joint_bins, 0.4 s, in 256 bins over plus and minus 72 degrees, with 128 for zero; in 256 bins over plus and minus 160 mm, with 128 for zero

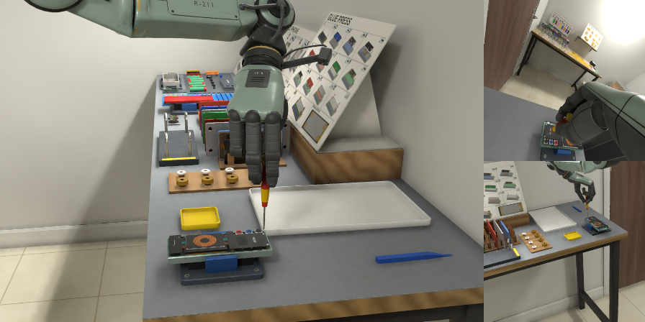R joints 8 45 39 -36 -108 122, 641 -207 143, -7 -8 -99, -68 -72 11, 1, tips 21 45 149, 32 67 150, 8 63 150, -14 50 72. Torso joints 824. Base. Camera 245 -787 425, 49 80 -35, 85 -52 0

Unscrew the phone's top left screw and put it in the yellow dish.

128 129 124 129 131 130 0 128 128 128 128 128 128 128 128 128 128 128 128 128 128 128 128
